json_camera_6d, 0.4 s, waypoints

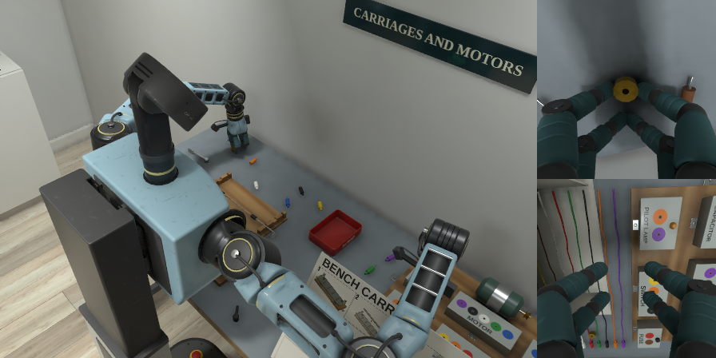R 331 281 1008, -3 75 66, 72 -44 53, 36, tips 18 -26 131, 19 26 131, -19 26 131, -19 -27 131. L -107 -120 1673, 6 73 69, -38 -62 69, 19, tips 19 17 131, 19 -19 131, -19 -5 131, -19 6 131. Base. Camera 1039, 3 -75 -66
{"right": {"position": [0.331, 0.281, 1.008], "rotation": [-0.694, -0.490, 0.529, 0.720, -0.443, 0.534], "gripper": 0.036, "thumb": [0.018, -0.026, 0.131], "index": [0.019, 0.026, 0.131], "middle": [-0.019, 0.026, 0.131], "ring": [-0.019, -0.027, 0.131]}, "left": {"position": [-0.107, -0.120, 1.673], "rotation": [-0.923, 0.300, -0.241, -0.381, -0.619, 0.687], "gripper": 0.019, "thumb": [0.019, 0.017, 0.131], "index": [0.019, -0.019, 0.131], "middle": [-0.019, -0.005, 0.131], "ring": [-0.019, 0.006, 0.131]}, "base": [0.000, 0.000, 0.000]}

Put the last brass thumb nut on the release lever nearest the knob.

{"right": {"position": [0.330, 0.281, 1.008], "rotation": [-0.694, -0.489, 0.529, 0.720, -0.443, 0.534], "gripper": 0.036, "thumb": [0.018, -0.027, 0.131], "index": [0.019, 0.026, 0.131], "middle": [-0.019, 0.026, 0.131], "ring": [-0.019, -0.026, 0.131]}, "left": {"position": [-0.104, -0.116, 1.612], "rotation": [-0.950, 0.249, -0.186, -0.305, -0.636, 0.709], "gripper": 0.004, "thumb": [0.019, 0.005, 0.126], "index": [0.019, 0.001, 0.123], "middle": [-0.019, 0.015, 0.120], "ring": [-0.019, -0.013, 0.121]}, "base": [0.000, 0.000, 0.000]}
